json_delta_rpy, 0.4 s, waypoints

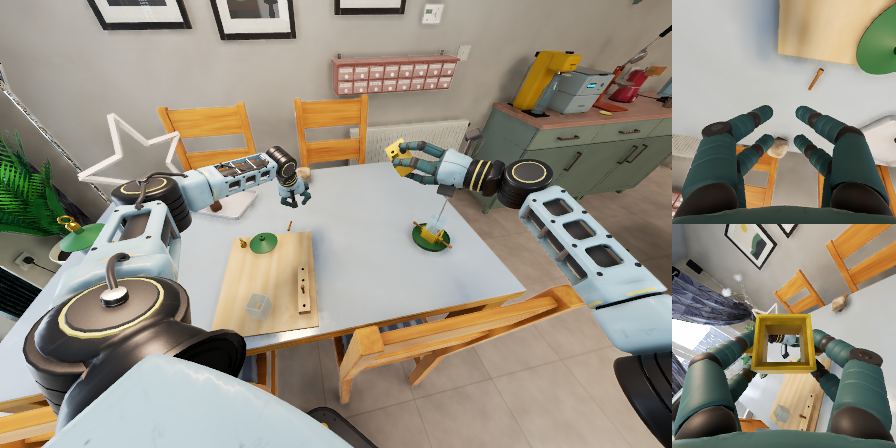R 601 177 422, 10 99 -14, 68 -17 -71, 51, tips 19 -34 131, 19 33 131, -19 33 131, -19 -34 131. L 577 525 173, 37 20 -91, -71 69 -14, 22, tips 18 20 131, 19 -19 131, -19 -19 131, -19 19 131. Base. Head 34 45. Camera 123 48 683, 59 40 -70, 56 -83 0

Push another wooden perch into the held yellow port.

{"right": {"position": {"x": -0.2, "y": 0.2, "z": 0.1}, "grip": 0.32, "thumb": {"thumb_x": 0.0, "thumb_y": 21.3, "thumb_z": -4.4}, "index": {"index_x": 0.0, "index_y": -33.7, "index_z": -11.8}, "middle": {"middle_x": 0.0, "middle_y": -33.7, "middle_z": -11.8}, "ring": {"ring_x": 0.0, "ring_y": 32.7, "ring_z": -10.1}}, "left": {"position": {"x": -21.2, "y": 45.1, "z": -87.7}, "rotation": {"roll": 10.1, "pitch": -0.1, "yaw": -14.4}, "index": {"index_x": 0.0, "index_y": -0.4, "index_z": -0.3}, "middle": {"middle_x": 0.0, "middle_y": -0.4, "middle_z": -0.3}, "ring": {"ring_x": 0.0, "ring_y": 0.1, "ring_z": 0.0}}, "head": {"pan": -0.1, "tilt": 0.0}}
